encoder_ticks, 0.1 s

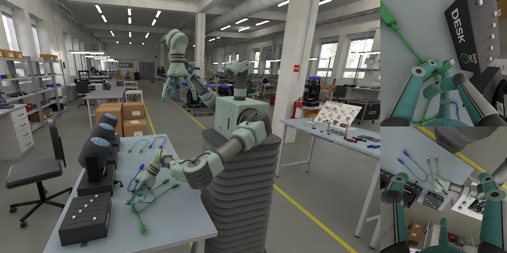R joints 133 2 -84 73 -100 136 119, 379 56 1376, 0 0 -100, 0 100 0, 142, tips 0 -82 147, 71 41 147, -71 41 147. L joints 70 24 -92 98 61 -102 -54, 612 121 912, 63 17 -76, 74 17 65, 22, tips 0 -28 102, 15 -3 149, -14 -3 149. Torso joints 438. Base. Camera 574 932 1505, -27 -92 -29, -96 28 1
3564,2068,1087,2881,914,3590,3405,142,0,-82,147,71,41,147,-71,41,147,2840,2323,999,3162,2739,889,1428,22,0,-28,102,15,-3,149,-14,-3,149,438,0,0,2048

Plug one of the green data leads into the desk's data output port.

3564,2068,1087,2881,914,3590,3405,142,0,-82,147,71,41,147,-71,41,147,2846,2321,988,3069,2663,1118,1185,7,0,-29,102,-4,0,141,5,-1,141,438,0,0,2048
